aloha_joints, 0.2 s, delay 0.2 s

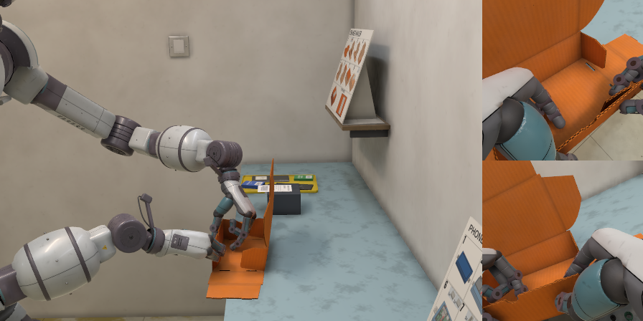R joints 9 14 -12 119 5 -41 73, 608 -91 803, 45 69 -57, 83 -55 0, 0, tips 21 57 151, 23 84 153, 9 55 84. L joints 67 33 -62 91 68 -67 23, 659 10 791, -46 -17 -87, -79 53 31, 24, tips 22 -27 153, 23 -88 154, 9 -54 92. Torso joints 495. Base. Camera 504 -1457 1388, 14 96 -24, 99 -15 -3
[1.171, 0.568, -1.085, 1.588, 1.193, -1.161, 0.410, 0.20, 0.022, -0.027, 0.153, 0.023, -0.088, 0.154, 0.009, -0.054, 0.092, 0.149, 0.238, -0.218, 2.084, 0.094, -0.718, 1.276, 0.00, 0.021, 0.057, 0.151, 0.023, 0.084, 0.153, 0.009, 0.055, 0.084, 0.495, 0.000, 0.000, 0.000]

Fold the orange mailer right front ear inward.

[1.171, 0.562, -1.094, 1.572, 1.198, -1.176, 0.408, 0.21, 0.021, -0.027, 0.153, 0.022, -0.091, 0.155, 0.009, -0.054, 0.092, 0.155, 0.238, -0.217, 2.081, 0.094, -0.720, 1.276, 0.00, 0.024, 0.068, 0.147, 0.023, 0.079, 0.153, 0.009, 0.056, 0.079, 0.495, 0.000, 0.000, 0.000]
